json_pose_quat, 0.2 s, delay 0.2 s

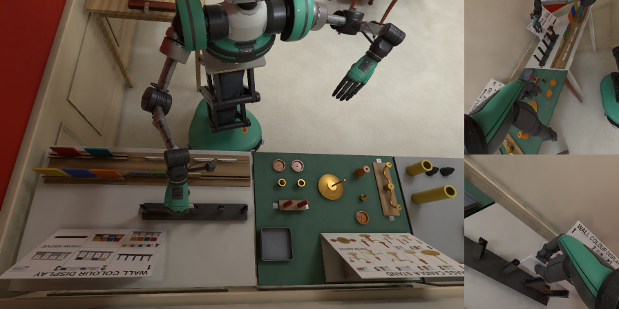R 633 -360 183, 4 -2 -100, 97 -25 4, 1, tips 15 37 124, 24 53 125, 7 53 125, -10 43 55, -22 42 51. L 347 333 308, 0 -1 -100, -58 81 -1, 90, tips 15 6 125, 21 -99 125, 4 -99 125, -12 -100 122, -28 -100 105. Base. Camera 788 -321 1083, -31 18 -93, 26 96 10
{"right": {"position": [0.633, -0.360, 0.183], "rotation": [0.021, 0.790, 0.612, 0.008], "gripper": 0.001, "thumb": [0.015, 0.037, 0.124], "index": [0.024, 0.053, 0.125], "middle": [0.007, 0.053, 0.125], "ring": [-0.010, 0.043, 0.055], "little": [-0.022, 0.042, 0.051]}, "left": {"position": [0.347, 0.333, 0.308], "rotation": [0.001, 0.306, -0.952, 0.004], "gripper": 0.090, "thumb": [0.015, 0.006, 0.125], "index": [0.021, -0.099, 0.125], "middle": [0.004, -0.099, 0.125], "ring": [-0.012, -0.100, 0.122], "little": [-0.028, -0.100, 0.105]}, "base": [0.000, 0.000, 0.000]}

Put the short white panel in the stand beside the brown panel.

{"right": {"position": [0.633, -0.360, 0.172], "rotation": [0.026, 0.784, 0.621, 0.000], "gripper": 0.000, "thumb": [0.017, 0.052, 0.119], "index": [0.021, 0.046, 0.122], "middle": [0.006, 0.044, 0.121], "ring": [-0.010, 0.044, 0.055], "little": [-0.021, 0.041, 0.051]}, "left": {"ring": [-0.013, -0.100, 0.122]}}
